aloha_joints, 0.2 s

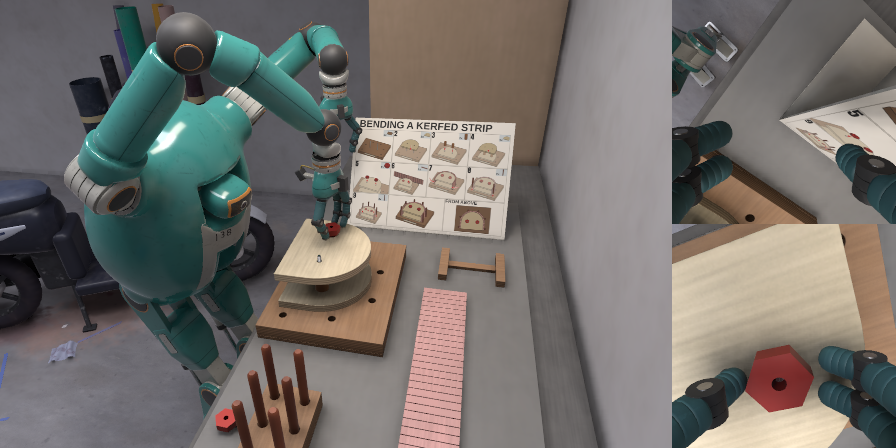R joints 162 23 -134 103 -23 44 152, 398 34 161, 1 1 -100, 10 99 1, 42, tips 0 -31 145, 12 28 146, -12 28 146. L joints 150 105 -111 139 -64 89 105, 299 291 226, 0 1 -100, 69 72 0, 62, tips 0 40 146, 12 -39 147, -12 -39 147. Torso joints 441. Base. Camera 815 -774 739, -38 76 -53, 91 42 -6
[2.613, 1.835, -1.939, 2.423, -1.120, 1.557, 1.828, 0.49, 0.000, 0.040, 0.146, 0.012, -0.039, 0.147, -0.012, -0.039, 0.147, 2.822, 0.400, -2.335, 1.798, -0.409, 0.762, 2.656, 0.33, 0.000, -0.031, 0.145, 0.012, 0.028, 0.146, -0.012, 0.028, 0.146, 0.441, 0.000, 0.000, 0.000]

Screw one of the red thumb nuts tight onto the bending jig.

[2.615, 1.836, -1.937, 2.423, -1.118, 1.560, 1.829, 0.49, 0.000, 0.040, 0.146, 0.012, -0.039, 0.147, -0.012, -0.039, 0.147, 2.688, 0.514, -2.159, 1.801, -0.689, 0.867, 2.426, 0.35, 0.000, -0.032, 0.145, 0.012, 0.030, 0.146, -0.012, 0.029, 0.146, 0.441, 0.000, 0.000, 0.000]
